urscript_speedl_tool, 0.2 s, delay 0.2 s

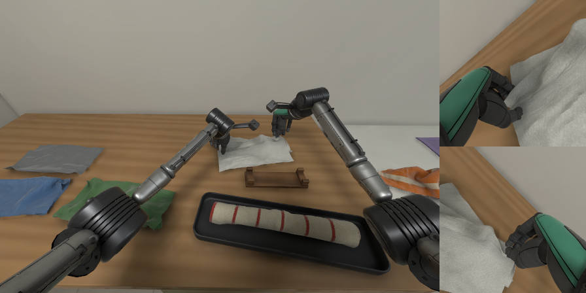R 220 409 548, 0 100 0, -13 0 99, 0, tips 16 43 123, 21 55 126, 4 53 125, -13 48 122, -27 50 109. L 12 461 523, 0 100 1, 4 1 -100, 16, tips 15 -30 124, 21 -60 125, 4 -61 125, -13 -61 122, -28 -63 110. Base. Head 0 35. Camera 1336, 0 65 76, 100 0 0

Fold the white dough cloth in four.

speedl(in_tool([0.000, 0.000, 0.000, 0.00, 0.00, 0.00]), a=5) # right
rq_move(254) # right
set_thumb([0.000, 0.000, 0.000]) # right
set_index([0.000, 0.000, 0.000]) # right
set_middle([0.000, 0.000, 0.000]) # right
set_ring([0.000, 0.000, 0.000]) # right
set_little([0.000, 0.000, 0.000]) # right
speedl(in_tool([0.002, 0.001, 0.004, 0.00, 0.00, 0.00]), a=5) # left
rq_move(255) # left
set_thumb([-0.005, 0.031, 0.018]) # left
set_index([0.001, -0.012, 0.010]) # left
set_middle([-0.004, 0.000, 0.005]) # left
set_ring([0.000, 0.006, -0.002]) # left
set_little([0.002, 0.006, 0.000]) # left
set_base([0.000, 0.000, 0.00])
set_head([0.00, 0.00])
